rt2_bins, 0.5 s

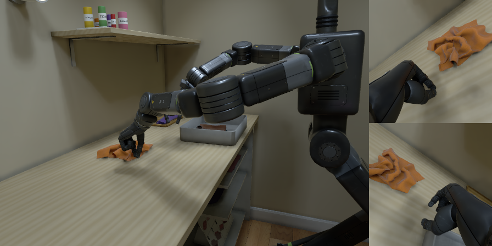R 591 -19 912, 0 10 -99, 100 -3 0, 18, tips 15 24 125, 15 70 125, 6 43 74, -10 40 66, -21 39 59. L 603 274 854, -1 -11 -99, -100 1 1, 0, tips 13 -40 124, 18 -51 125, 6 -44 68, -10 -42 60, -22 -41 55. Base. Camera 77 1053 1191, 38 -89 -24, -92 -39 -2

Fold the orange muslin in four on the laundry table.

0 128 128 128 128 128 128 207 128 128 128 128 128 128 128 128 128 128 128 128 128 128 128 159 107 132 130 127 100 201 128 144 129 126 110 129 128 128 133 128 129 132 127 128 131 128 128 128
